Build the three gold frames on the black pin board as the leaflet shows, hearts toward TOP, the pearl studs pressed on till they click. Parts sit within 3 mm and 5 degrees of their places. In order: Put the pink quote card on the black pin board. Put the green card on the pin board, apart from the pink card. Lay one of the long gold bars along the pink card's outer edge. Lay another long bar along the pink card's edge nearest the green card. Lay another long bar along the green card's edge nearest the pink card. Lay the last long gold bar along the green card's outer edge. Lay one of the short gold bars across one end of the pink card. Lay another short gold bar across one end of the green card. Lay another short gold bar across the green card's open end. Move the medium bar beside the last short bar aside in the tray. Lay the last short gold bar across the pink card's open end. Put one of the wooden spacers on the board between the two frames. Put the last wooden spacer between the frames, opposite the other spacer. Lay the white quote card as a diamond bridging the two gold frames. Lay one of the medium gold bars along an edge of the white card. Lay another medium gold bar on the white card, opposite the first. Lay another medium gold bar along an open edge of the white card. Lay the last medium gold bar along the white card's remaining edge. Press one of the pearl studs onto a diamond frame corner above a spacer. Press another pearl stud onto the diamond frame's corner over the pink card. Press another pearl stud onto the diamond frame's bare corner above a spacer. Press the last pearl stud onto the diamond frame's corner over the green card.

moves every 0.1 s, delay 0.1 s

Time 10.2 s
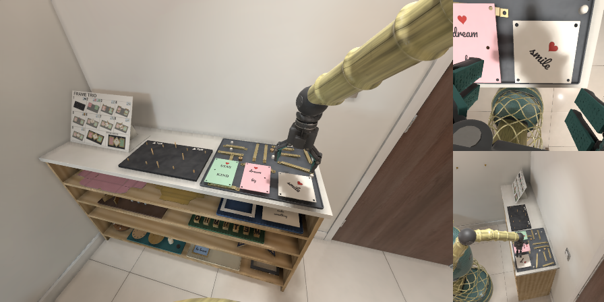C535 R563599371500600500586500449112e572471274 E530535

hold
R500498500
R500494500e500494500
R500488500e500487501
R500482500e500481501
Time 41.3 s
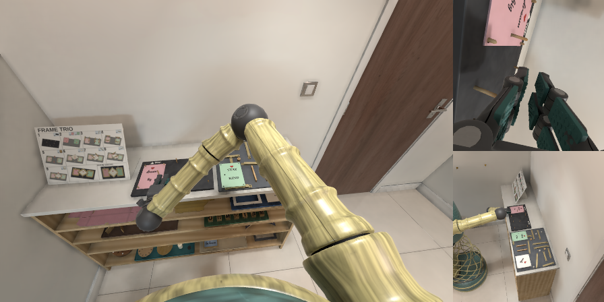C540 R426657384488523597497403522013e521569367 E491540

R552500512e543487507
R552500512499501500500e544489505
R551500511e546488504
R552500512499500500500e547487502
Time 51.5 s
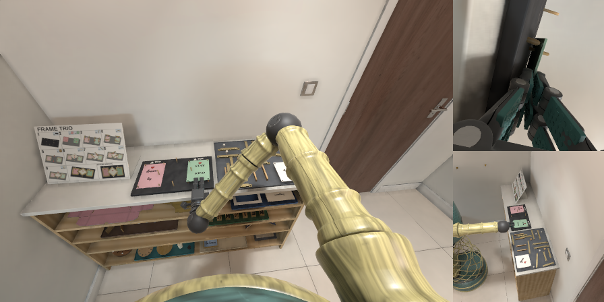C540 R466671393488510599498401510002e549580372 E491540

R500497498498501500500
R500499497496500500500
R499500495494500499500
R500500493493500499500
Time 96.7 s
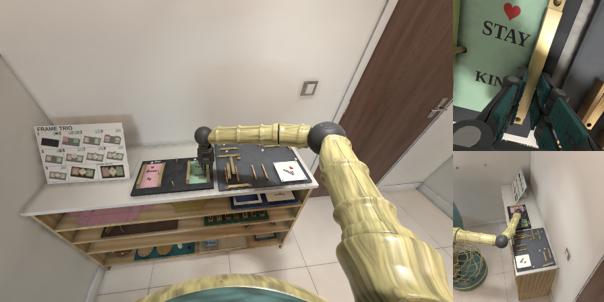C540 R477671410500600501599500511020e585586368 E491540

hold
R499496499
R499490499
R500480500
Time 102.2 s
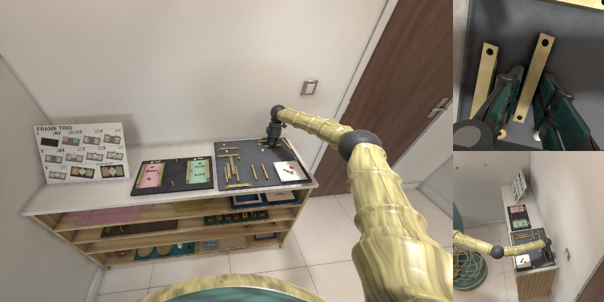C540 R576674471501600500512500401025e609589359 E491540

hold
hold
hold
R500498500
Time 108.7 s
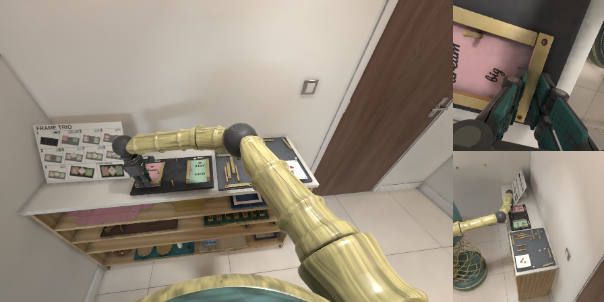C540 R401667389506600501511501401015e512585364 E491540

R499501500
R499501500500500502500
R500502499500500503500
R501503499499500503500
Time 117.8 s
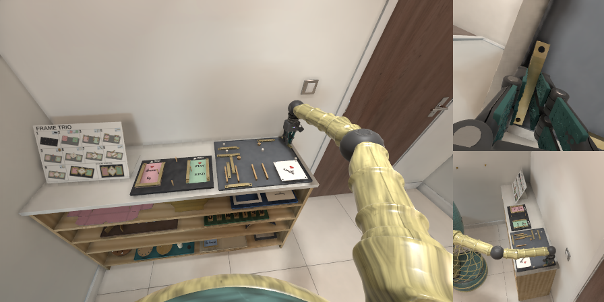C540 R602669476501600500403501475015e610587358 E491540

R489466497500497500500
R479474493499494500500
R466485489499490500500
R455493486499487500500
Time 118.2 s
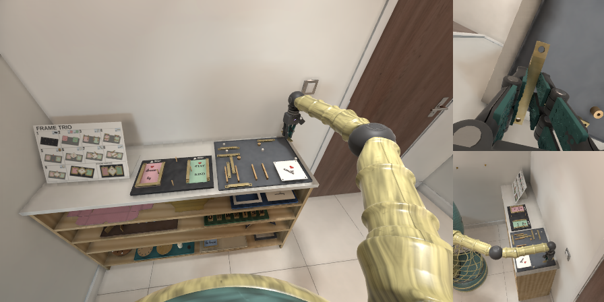C540 R597655475501600500404501471015e614581357 E491540

R449497485500486500500
R447499484500485500500
R447500483499484500500
R446500483499484500500
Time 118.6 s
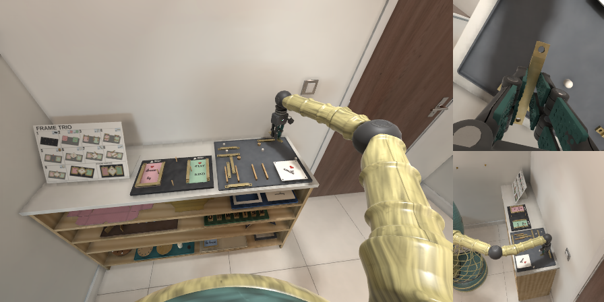C540 R576654468502600500413502451015e615578357 E491540

R445500483499484500500
R445499483499485500500e486500507
R447498484499485500500e484501508
R446499484499484500500e482501508
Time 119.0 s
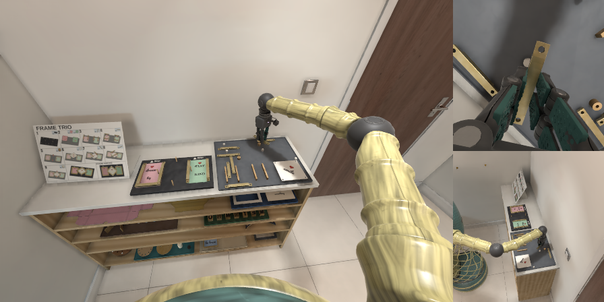C540 R556654462503600500425502434015e610577359 E491540

R446500483499484500500
R446500483500485499500
R447499484500485499500
R446499483499484500500
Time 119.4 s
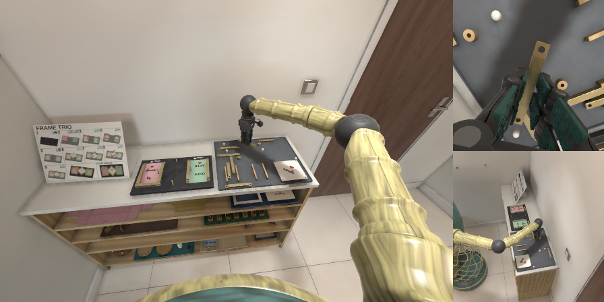C540 R529653454504600500445502416015e601576363 E491540

R446500483499484500500
R447500483500485500500e472503509
R446500483500485500500
R447500484499484500500
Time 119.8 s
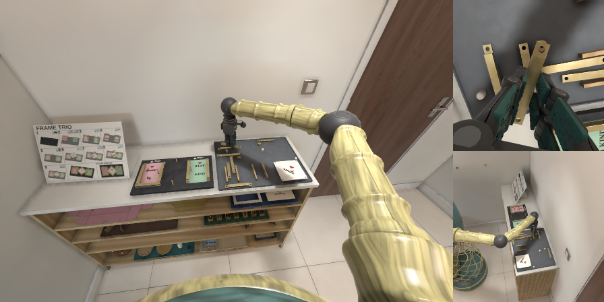C540 R505653447505600500467501406015e589576367 E491540

R446499484499484500500
R446499483500485500500
R448500484500485500500
R450500485500485500500
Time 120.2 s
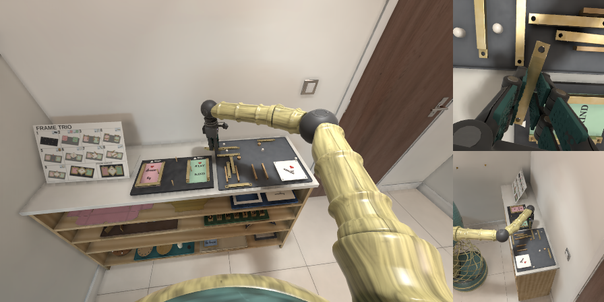C540 R482653440505600500490501401015e574576370 E491540

R458503487500488500500e469505503
R467507489500491500500e476507501
R480515494500494500500
R490521497
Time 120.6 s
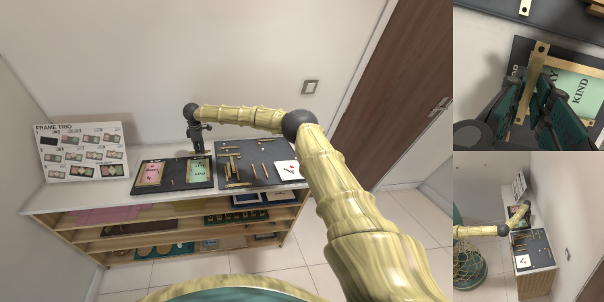C540 R463655435506600501509500400015e560577372 E491540

R496523498500499501500
R499517500
R500508500
hold
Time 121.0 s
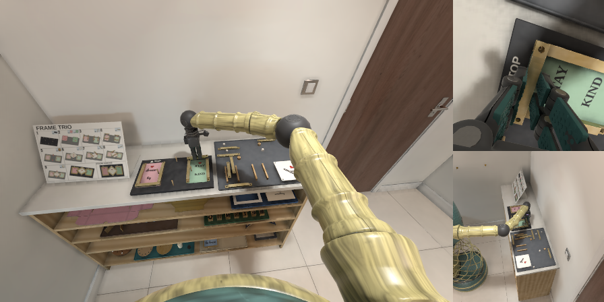C540 R460664434505600501512500401015e557582371 E491540

R501499500
hold
R501500500
hold
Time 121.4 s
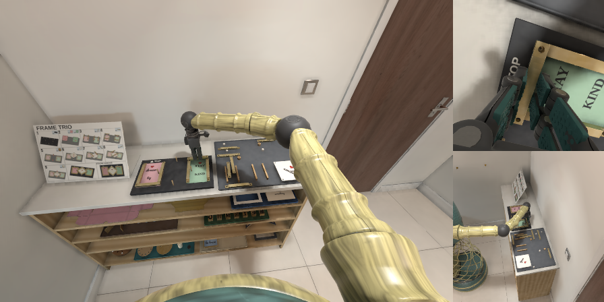C540 R461664434505600501512500401015e557582372 E491540

R500500499
R501500499
hold
hold
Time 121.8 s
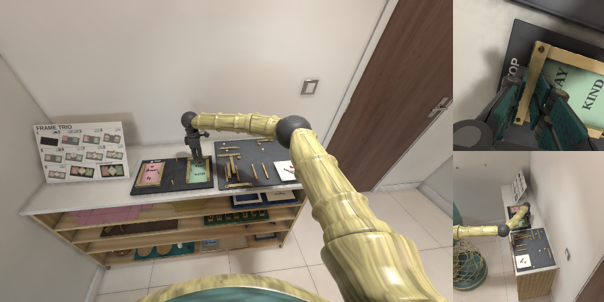C540 R461664434505600501512500401015e557582372 E491540

hold
R499502500
R499504500
R499505500
R500504500
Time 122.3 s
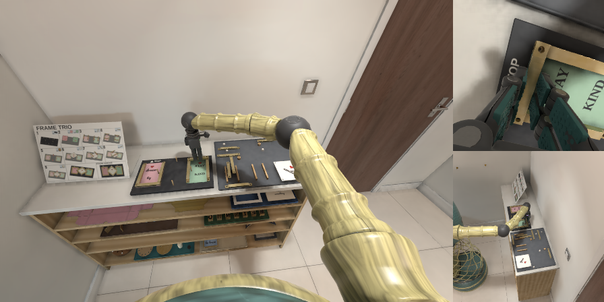C540 R461665434505600501512500401015e557583372 E491540

R499502500
R498501500
R498501500500500501500
R500502500500500503500
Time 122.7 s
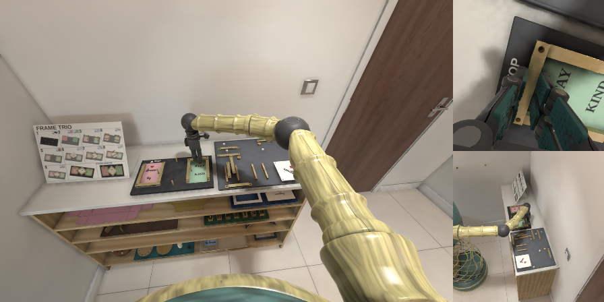C540 R460667434505600501512500401015e556584372 E491540

R501504500500500503500
R500504500499500502500
R499502499
R499500499500500501500
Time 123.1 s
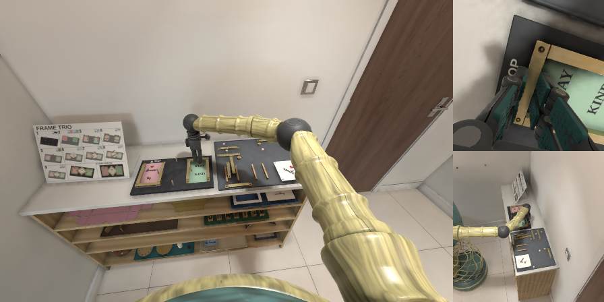C540 R461668434501600500512500401015e558585371 E491540

R500500499
hold
R500500500500500500510
hold
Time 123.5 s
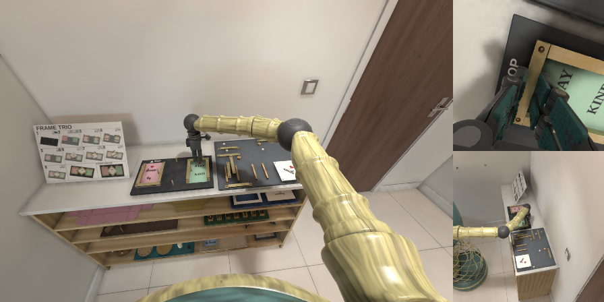C540 R461668434501600500512500401015e559585371 E491540

hold
hold
hold
R500494500
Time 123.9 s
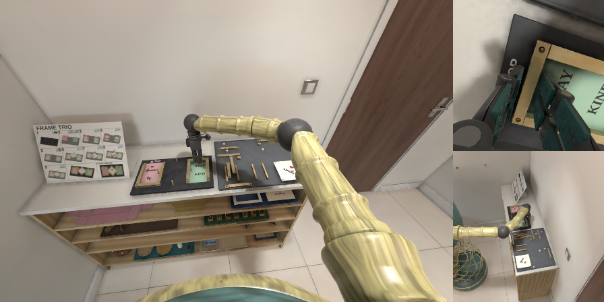C540 R461668434501600500512500401025e559585371 E491540

R500487500
R500475500
R502467500
R508469503e509487500
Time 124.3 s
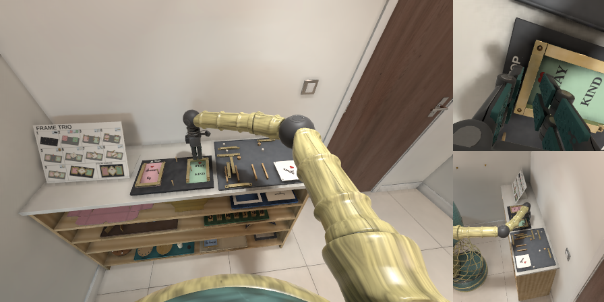C540 R461660434500600500512500401025e560582371 E491540

R515478507
R526489513
R535496518
R542500520
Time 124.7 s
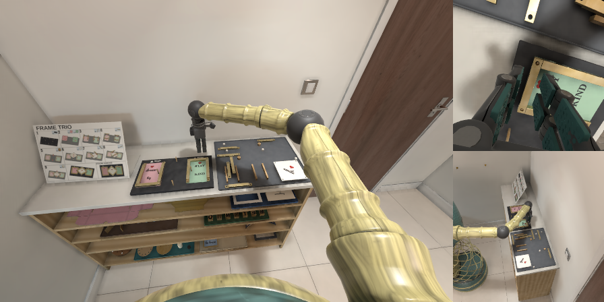C540 R470652438501600500512500401025e566577371 E491540

R545501521
R547502523
R548501523500501500500
R547501522
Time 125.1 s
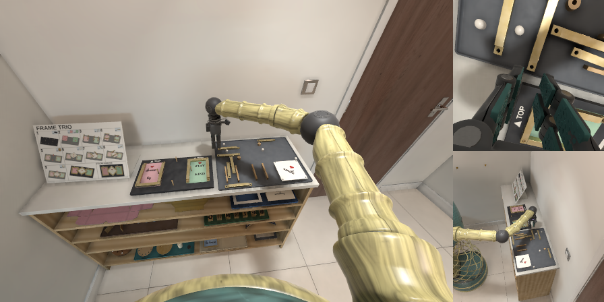C540 R490653448500600500511500401025e577577370 E491540

R548501523e520504496
R547501523e517505497
R546502522500501499500e517503495
R547502522
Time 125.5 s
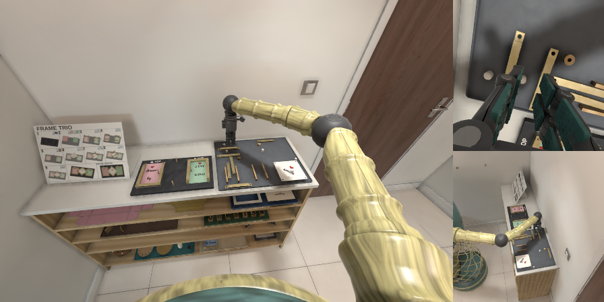C540 R511654458500600500511500401025e586579368 E491540

R547501522
R547500523
R546502522
R546502522
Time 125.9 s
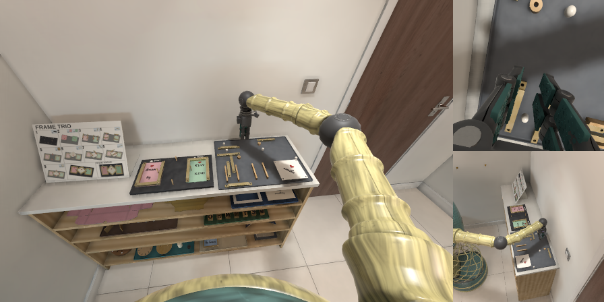C540 R532653468501600499510499401025e592578366 E491540

R546501522501501500500
R547501523
R546501522
R541503520
